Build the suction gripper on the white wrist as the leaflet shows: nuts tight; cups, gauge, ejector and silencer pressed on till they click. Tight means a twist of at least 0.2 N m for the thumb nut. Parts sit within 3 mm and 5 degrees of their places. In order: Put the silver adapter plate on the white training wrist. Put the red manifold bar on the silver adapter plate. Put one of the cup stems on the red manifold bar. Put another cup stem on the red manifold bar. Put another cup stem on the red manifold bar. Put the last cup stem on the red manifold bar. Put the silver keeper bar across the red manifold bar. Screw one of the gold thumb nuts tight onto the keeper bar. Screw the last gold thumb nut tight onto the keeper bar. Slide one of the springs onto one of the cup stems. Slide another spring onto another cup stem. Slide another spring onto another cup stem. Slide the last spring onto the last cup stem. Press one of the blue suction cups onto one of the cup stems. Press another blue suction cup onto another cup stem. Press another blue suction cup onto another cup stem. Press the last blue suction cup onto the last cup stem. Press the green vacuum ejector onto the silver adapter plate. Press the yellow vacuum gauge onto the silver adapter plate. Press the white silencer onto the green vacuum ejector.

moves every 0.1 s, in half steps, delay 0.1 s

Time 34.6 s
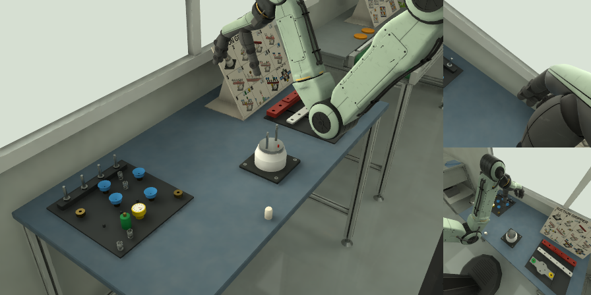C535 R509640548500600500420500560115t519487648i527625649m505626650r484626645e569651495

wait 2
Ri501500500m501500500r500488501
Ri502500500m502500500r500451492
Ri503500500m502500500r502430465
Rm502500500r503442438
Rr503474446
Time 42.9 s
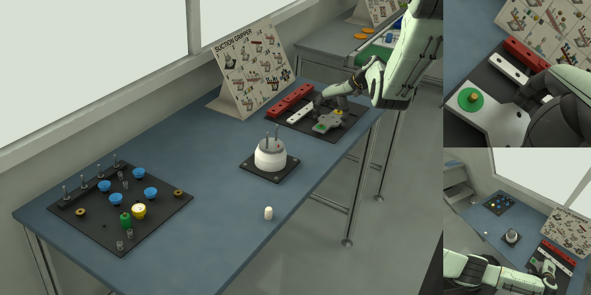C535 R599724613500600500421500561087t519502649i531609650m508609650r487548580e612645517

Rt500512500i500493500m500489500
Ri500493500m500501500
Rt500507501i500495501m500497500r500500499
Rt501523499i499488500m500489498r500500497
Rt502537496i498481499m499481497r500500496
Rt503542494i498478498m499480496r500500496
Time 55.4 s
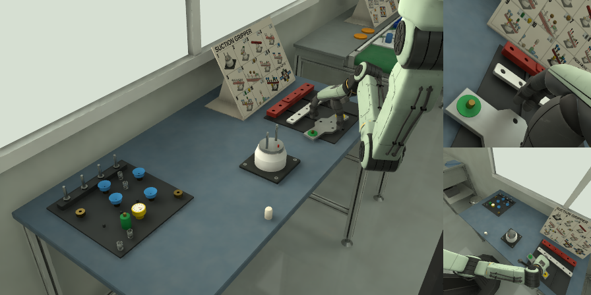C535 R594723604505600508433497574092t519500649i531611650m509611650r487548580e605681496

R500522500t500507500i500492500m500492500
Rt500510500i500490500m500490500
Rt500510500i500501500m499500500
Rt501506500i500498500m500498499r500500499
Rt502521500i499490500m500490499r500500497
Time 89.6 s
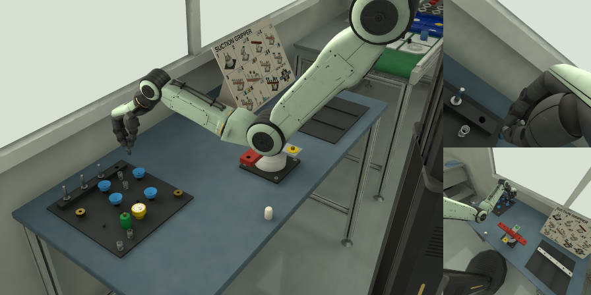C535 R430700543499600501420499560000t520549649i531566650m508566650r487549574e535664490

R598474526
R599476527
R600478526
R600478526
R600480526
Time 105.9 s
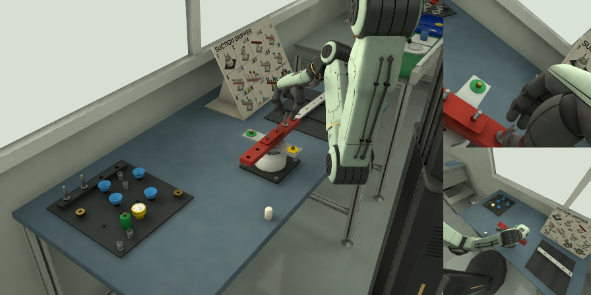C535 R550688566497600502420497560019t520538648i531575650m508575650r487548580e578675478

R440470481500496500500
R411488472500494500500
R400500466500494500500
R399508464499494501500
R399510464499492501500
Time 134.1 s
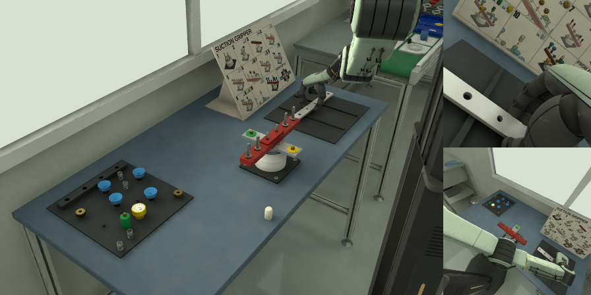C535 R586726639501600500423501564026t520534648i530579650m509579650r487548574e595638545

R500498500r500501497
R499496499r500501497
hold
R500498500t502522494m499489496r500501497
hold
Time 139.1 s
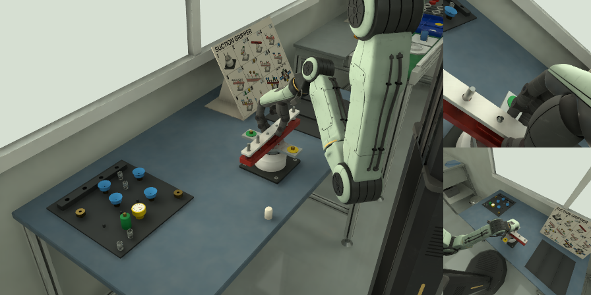C535 R538697550501600501420500559026t519533648i531579650m508579650r487552567e580676459

R500512500i498491497m500491496
R499504499t501517495
hold
Rt502519494i499490497m500490496
Rt502522493i499489497m500489496
R501500499t502518495i499491498m500491497
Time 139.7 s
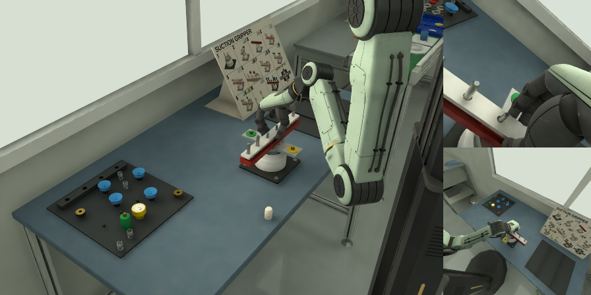C535 R538699550501600501420500559027t519533648i530579650m508579649r487552567e580676457

Rt500506499i500497499m500497499
R500498500t500499500i499500500m499500500
Rt500499500i500501500m499501500
R500498500t500499500
Ri500501500m500501500
R500498500t500497500i500503500m500503500
Rt500493500i500507500m500507500r500498503
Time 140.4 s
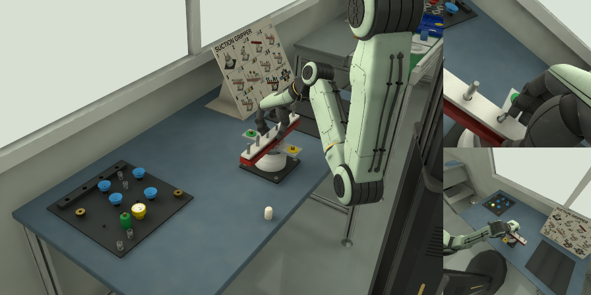C535 R538699550501600501420500559032t519530649i530582650m508582650r487552567e580676458

Rr500497507
Rr500497508
R500496500t501499500r500499507
R500476500r500500505
R499452499t500503500i500497500m500498500r500500504
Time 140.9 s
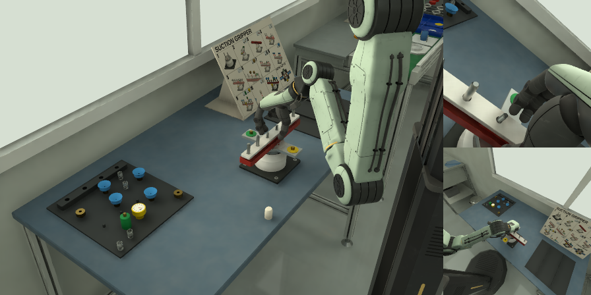C535 R538697550501600502420500559044t519524649i530588650m508588650r487549577e580676459

R492434497t500505500i500494500m500495500
R479426492500498500500t500505500
R455438479499496499500t500504499m500498499
R430456466497494500500t501513497i500494498m500494498r500500497
R413476457499490501500t500501500i501500500m500499500r500500501
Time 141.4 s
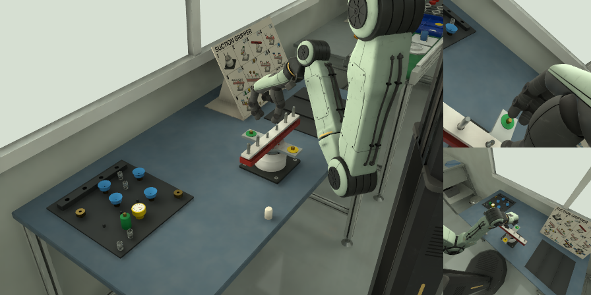C535 R528680545501600502418500557029t520533647i530581650m508582649r487549579e578676468

R410492449499490501500t500503500i500498500m500498500r500500499
R410504446499490501500t499494502i500503501m500502501r500500502
R413514444500490503500
R414524442500492503500r500500501
R416532441497492503500
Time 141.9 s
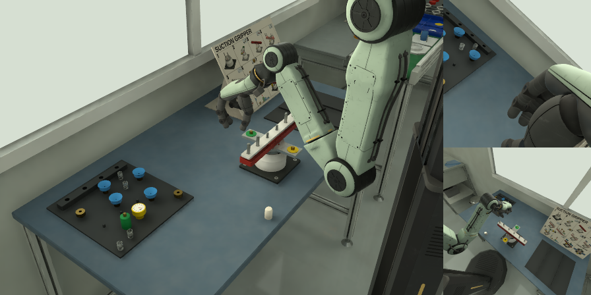C535 R503682530502600501413501550032t519531649i531582650m508582650r487549580e577676468

R418540441497490503500
R421546447500490503500
R421550450500492503500
R421554453498492504500
R422558457498492504500
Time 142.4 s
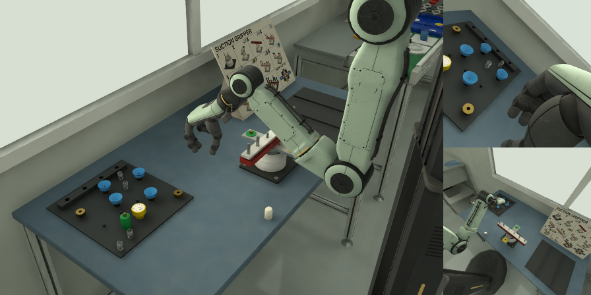C535 R481694515501600501409501542033t519530649i531582650m508582650r487549580e576676469

R426560462500492503500
R438562469500494503500
R453560480500496503500
R472552490
R489538497500498503500
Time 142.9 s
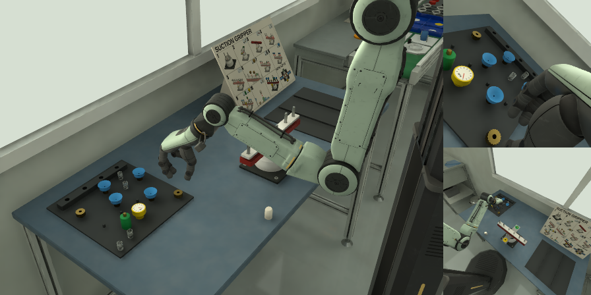C535 R466710508501600500407501538033t519530649i531582650m508582650r487549580e572676470

R500522500
R501508501499500501500
hold
R500500500
hold
hold
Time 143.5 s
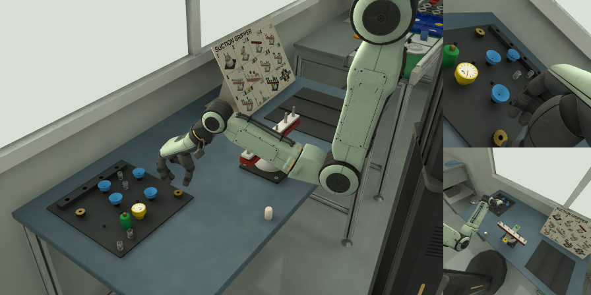C535 R465713508500600500407500537033t519530649i531582650m508582650r487549580e573676470

hold
R500502500
hold
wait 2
R503518500
R503538500
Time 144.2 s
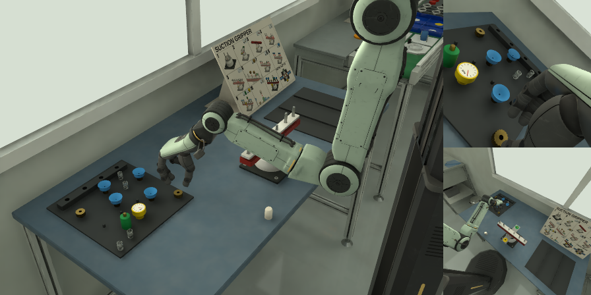C535 R465713508500600500407500537033t519530649i531582650m508582650r487549580e573676470

R503548500
R500548500t500503500i500498500m500499500
R500536500t500507500i500494500m500495500
R500520500
Rt500505500i500494500m500495500
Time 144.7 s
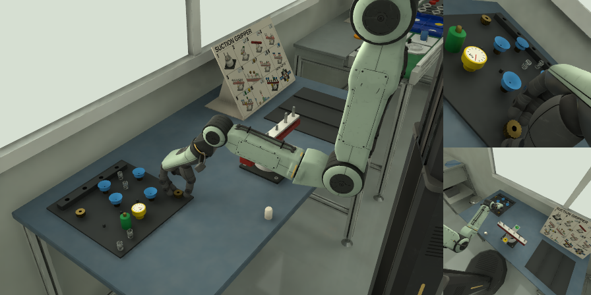C535 R466725508500600500407500537025t519535649i531578650m508579650r487549580e575676469

R501502499t500504500i500495500m500495500
Rt501503499i500498499m500499499
Rt501510497i499496498m500497498r500500497
Rt502517494i499493497m500494497r500500496
Rt502517495i499492498
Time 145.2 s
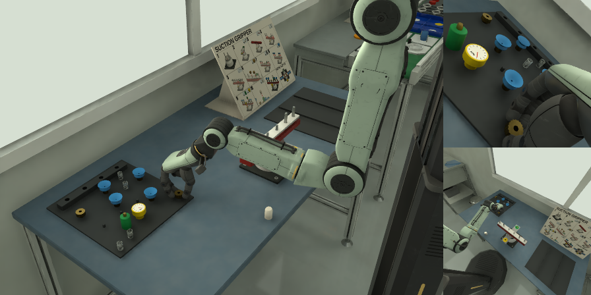C535 R466725508500600500407500537019t519538649i531575650m508577649r487549578e575676469

R499496501t502516495i498491497m500492497r500500497
R501478504r500500497
R505454509r500500497
R520438528r500500497
R533434549r500501497
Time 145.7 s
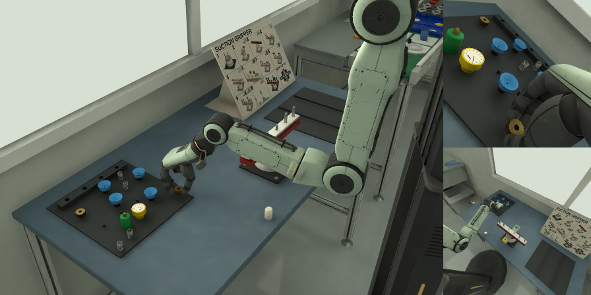C535 R467719510500600500407500537017t519539648i531575650m508576649r487549573e575676469

R546440566
R555450577r500501497
R561456577
R565460576
R569460572501500499500t503515495r500502498
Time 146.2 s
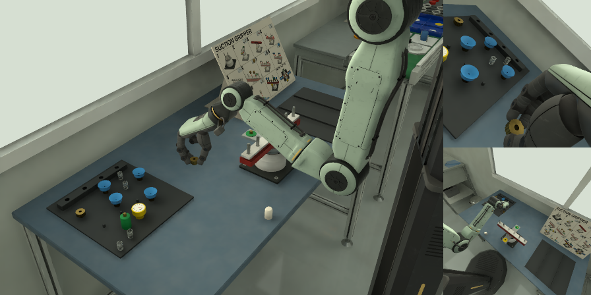C535 R481704529499600499407499537017t519539648i531575650m508576649r487550569e574676471

R574462568
R580464563
R586466558
R592466549
R595468541
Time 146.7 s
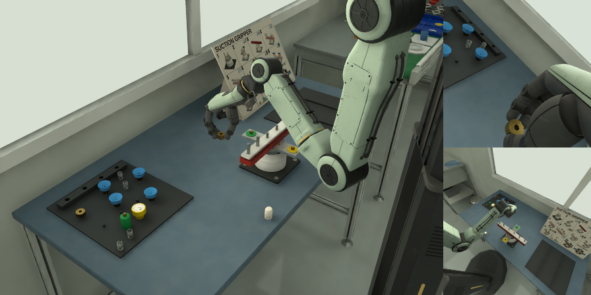C535 R503694546499600500407499537017t519539648i531575650m508576649r487552567e574676474

R599472533
R602474527
R603478523
R601482517
R583494512
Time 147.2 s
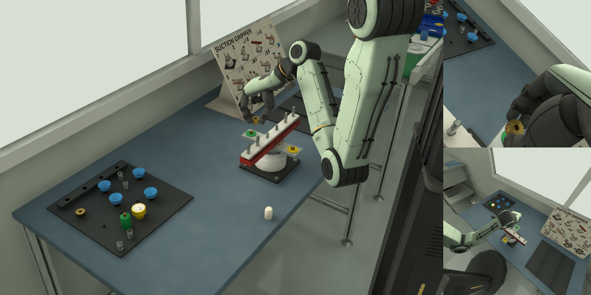C535 R531687553498600500407498537017t519539648i531575650m508576649r487552567e577676476

R562506509
R537514505
R515514502
R503510500
hold
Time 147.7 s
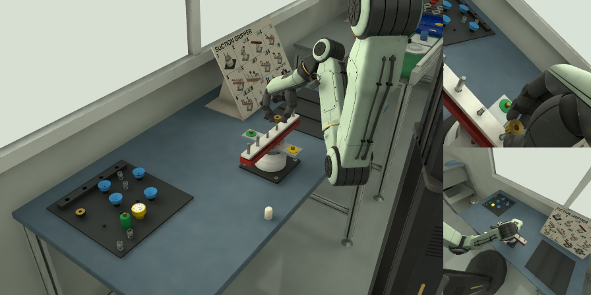C535 R543688555499600500407499537017t519539648i531575650m508576649r487552567e577676475

R500500500
hold
hold
R499504501499500499500
R500508503
R500512503
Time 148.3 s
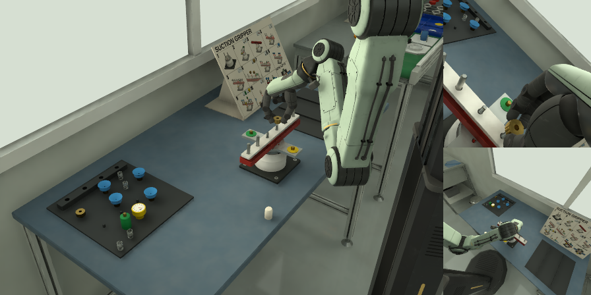C535 R543689555500600499407501537017t519539648i531575650m508576649r487552567e577676475

R500514500
R500516497
R499516499
R500512500
R500506500
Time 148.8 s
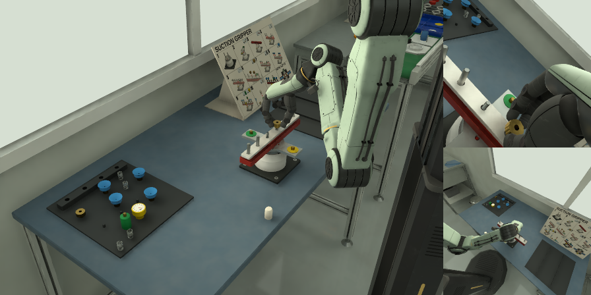C535 R543694555500600499407501537017t519539648i531575650m508576649r487552567e578676473

R500502500
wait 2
R500502500t501508498i500496499m500496499
R500504500t500501500i500500501m500499500
R497504500t500499500i500501500m500501500
R494504502500500500500
R490502504t500500499i500501500m500502500
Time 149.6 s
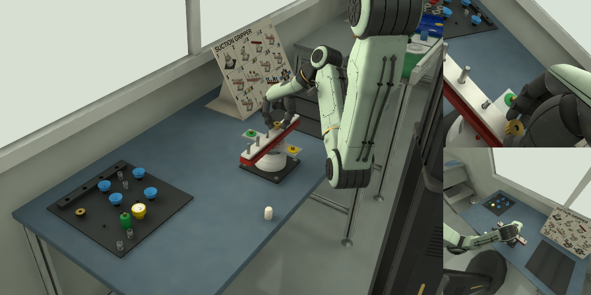C535 R542694555500600500407500537020t519536648i531576650m508576649r487552567e578676473

R486500502t500500499i500502500
R475500493t500498499i500505500m500505500r500500501
R464500484t501497500i500506500m500506501r500498506
R456500493t503500499i500505500
R457500512501500501500i500503500r500499506
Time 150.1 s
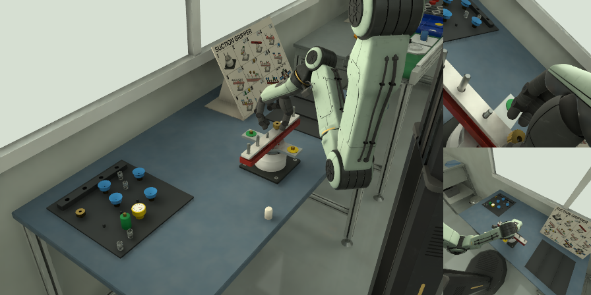C535 R537695554501600499407501537038t519524649i531581650m508582650r487550571e577676472

R471500531t501506499r500499506
R489500542t498506500r500499506
R512500540t494505500r500499504
R531500534t490501500
R542502514t488494501
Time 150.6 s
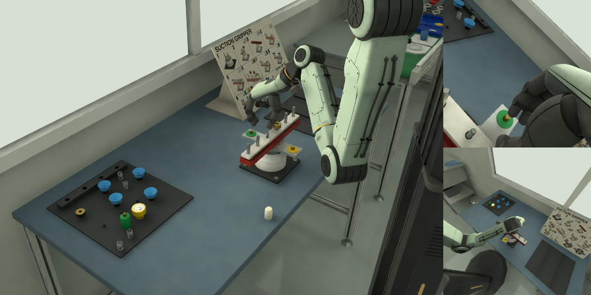C535 R532694561500600500407500538026t527539647i531583650m508583650r487549579e576675479

R546504491t490488502
R532504469t495486502
R512500457t500488502
R488500460t503493501
R470502473t504497501
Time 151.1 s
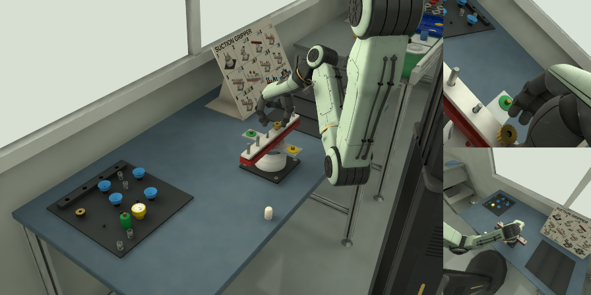C535 R540694556500600500407500538039t514525649i531583650m508583650r487549579e577676472

R462502494t504501500
R462500512t504504500
R474498528t501507499
R491498541t499510499
R512500543t494511499
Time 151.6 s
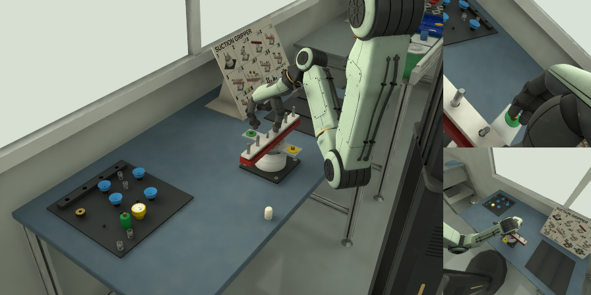C535 R531695557500600500407500538042t527522649i531583650m508583650r487549579e576676476

R529500539t490509499
R543502521t484502499
R548504497t484492500
R536504471t490486502
R515502457t497485503
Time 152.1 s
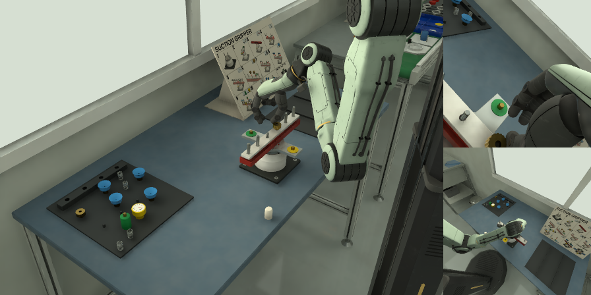C535 R539695561500600500407500538027t514537646i531583650m508583650r487549579e577676476

R490502458t502490502
R471500470t505495501
R461500492t506499501
R461500513t506504500
R473500530t504509500
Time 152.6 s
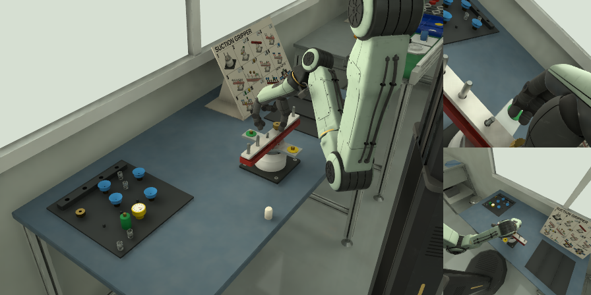C535 R534695554500600500407500538047t518517650i531583650m508583650r487549579e577676473

R489500542t500512499
R512500543t495512498
R530500537t490510498
R544502520
R547504496t487492501
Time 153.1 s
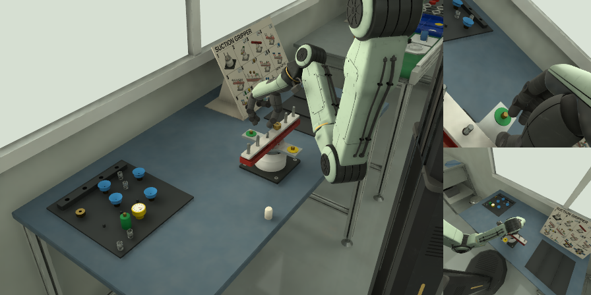C535 R534694562500600500408500538023t525541646i531583650m508583650r487549579e576675479

R534504472t491486503
R515502457t497484503
R491502457t502488502
R472502469t507494502
R461502489t507499501
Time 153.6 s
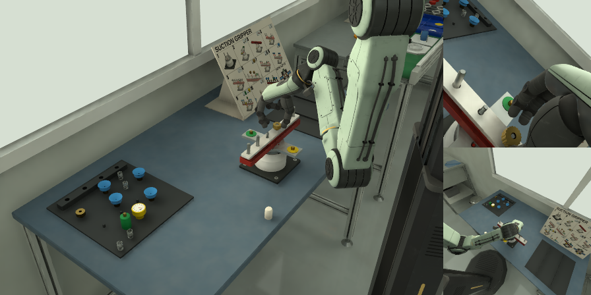C535 R538695554500600500407500538042t512522648i531583650m508583650r487549579e577676471

R460500512t506503500
R474500531t504507500
R491500541t500510499
R513500542t495509499
R530500537t491510499
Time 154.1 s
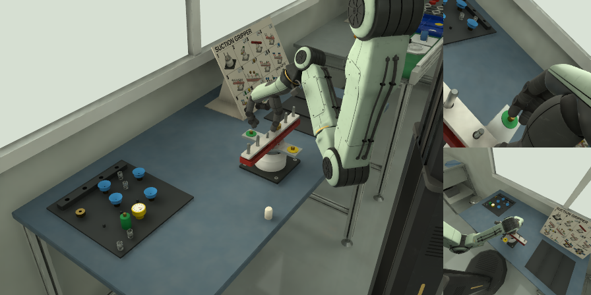C535 R531695558500600499407501538041t532523649i531583650m508583650r487549579e576676478

R541500522t488505499
R547504501t486494501
R538506477t485486502
R522506456t488478504
R499504450t496475505
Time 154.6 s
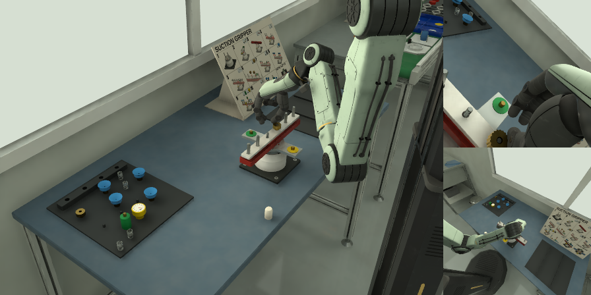C535 R539694560500600501407499538021t511543645i531583650m508583650r487549579e577676475

R474502459t503482503
R460502485t508493502
R457502512t508499501
R471502534t508506500
R489500545t504512499
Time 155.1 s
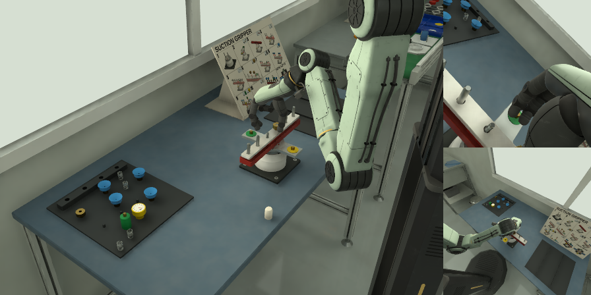C535 R532695555501600500407501538052t520513650i531583650m508583650r487549579e577676474

R511500546t497515499
R533500540t492513499
R545500524t484514499
R548500508t479510499
R539500490t471503499
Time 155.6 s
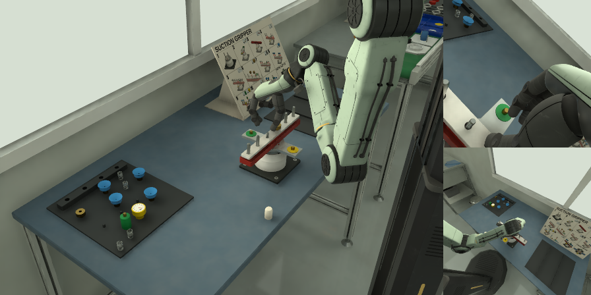C535 R536695560500600499408500539029t542535647i531583650m508583650r487549579e577676477

R528500480t468494501
R520500490t469489501
R511500503t474493499
Rt484499498
R497502503t502498501
